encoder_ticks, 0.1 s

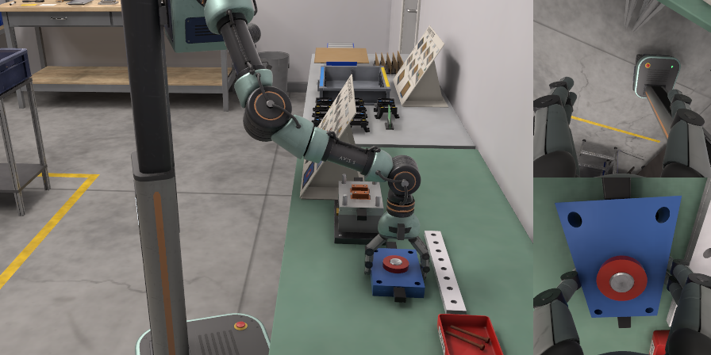R joints 4 41 60 43 -71 -1, 384 -570 20, 0 0 -100, 94 -33 0, 103, tips 0 -61 146, 12 59 146, -12 59 146. L joints -43 72 130 49 -68 131, 255 368 155, 0 0 -100, 0 -100 0, 126, tips 0 75 145, 12 -74 147, -12 -74 147. Torso joints 919. Base. Camera -178 -1666 783, 21 89 -40, 97 -24 -2
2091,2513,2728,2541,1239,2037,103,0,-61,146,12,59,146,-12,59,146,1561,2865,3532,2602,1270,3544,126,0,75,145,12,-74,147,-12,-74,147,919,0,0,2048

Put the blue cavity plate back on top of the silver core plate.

2060,2546,2801,2565,1204,2077,88,0,-21,143,12,25,145,-12,25,145,1548,2885,3532,2604,1292,3556,126,0,75,145,12,-74,147,-12,-74,147,919,0,0,2048
